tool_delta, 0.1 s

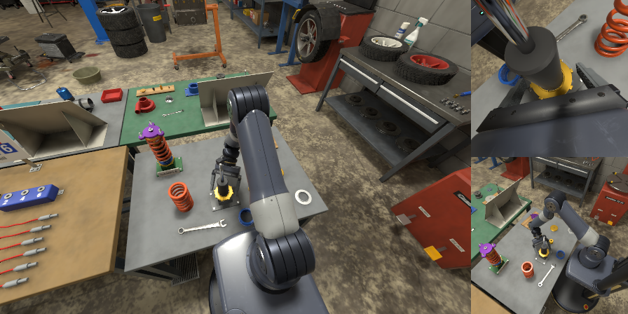R -53 718 371, -19 67 -72, -97 0 25, 104. Base. Head -16 52. Camera 802, 0 79 62, 100 0 0

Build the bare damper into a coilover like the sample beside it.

R501501501528500474500 B500500500
